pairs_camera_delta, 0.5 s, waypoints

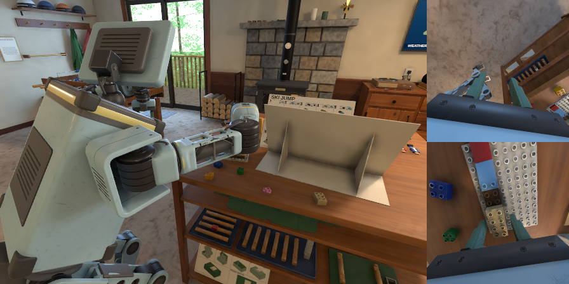R 128 43 1066, 0 90 44, 23 -43 88, 50. L -352 -101 1131, 0 90 43, 98 -9 19, 50. Base. Camera 540, 0 -90 -43

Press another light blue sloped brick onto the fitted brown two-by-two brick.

R: position x=-2 y=-20 z=-31 rotation rx=+0.0 ry=+3.6 rz=+1.7 | L: position x=+0 y=+1 z=+0 | base forward=+0 left=+0 turn_left=+0.0
